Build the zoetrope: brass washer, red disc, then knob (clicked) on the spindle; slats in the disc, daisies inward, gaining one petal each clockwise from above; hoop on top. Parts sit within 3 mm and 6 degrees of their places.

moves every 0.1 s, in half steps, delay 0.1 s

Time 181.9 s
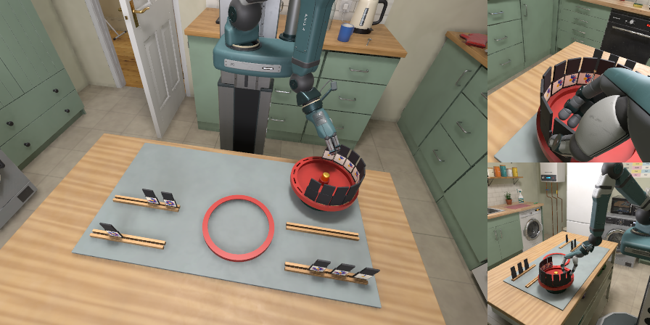C546 R582630397554584501502500400022t515529624i521565625m504565625e542501436

R498452492500502500500
R499450482
R501456456500504502500
R504466430500508502500t500501500i500499500
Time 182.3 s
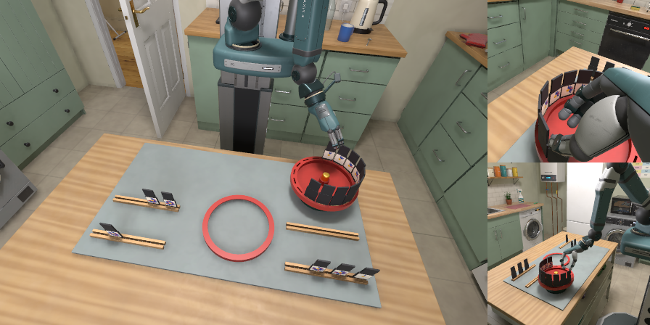C546 R582620394554584500501500400022t515529624i521565625m504565625e536493442

R503478408500508504500t500505499i500497499m500499500
R503488396500508504500t500501500i500499500m501500500
R501494390500510504500t500504499i500498499m500499500
R501498390500508504500t500506498i500496499m500498499
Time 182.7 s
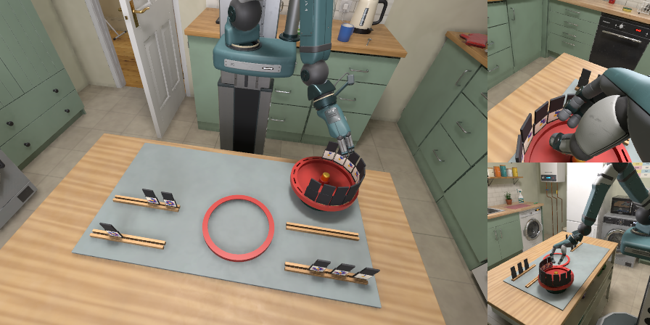C546 R583616374552586497495500400018t515531624i521564625m504565625e533495437

R499504390500508504500t500499500i500501500m500501500
R499506390498506504500t500501500i500499500m500499500
R499506390498506504500t500503500i500498500m500499500
R499506390498506504500t501508498i500495499m500497499
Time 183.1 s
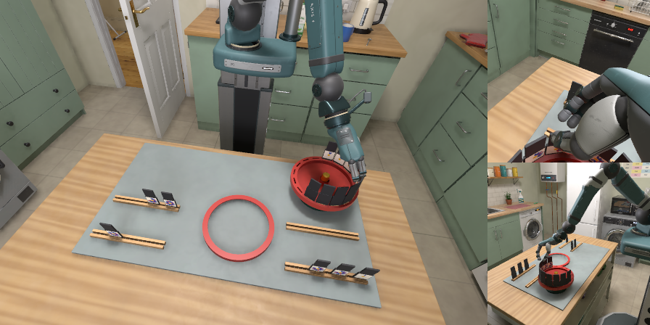C546 R583617351549587495490500401015t515533624i521562625m504564625e534503428

R499508390500506504500t500496501i500502501m500500501
R499510390m500500501
R501514390498504502500m500501501
R499520392498504502500
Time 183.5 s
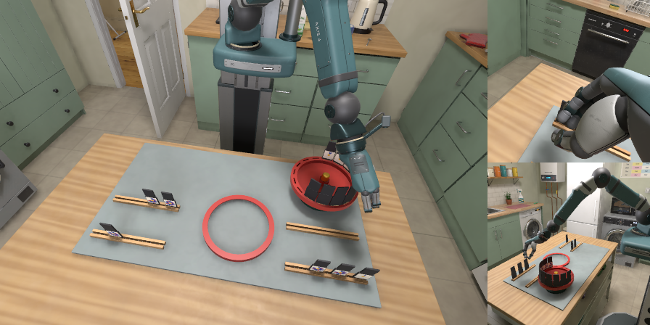C546 R584619328546588494486501401016t515532624i521563625m504563626e534516418

R499532396498504504500t500499500
R499544406
R500556426498502502500
R498562450
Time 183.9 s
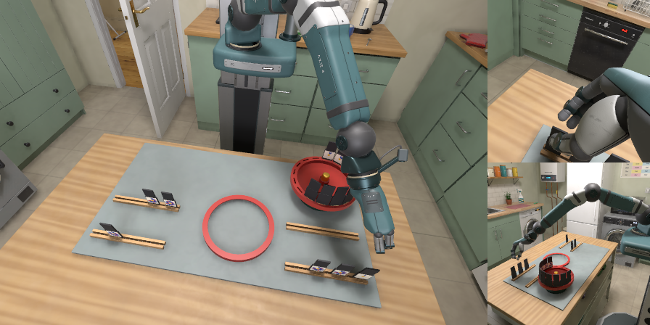C546 R584625310544590494485501401018t515530624i521563626m504563626e534532411

R497554476
R498542492
R498524498
R498508500500500500500
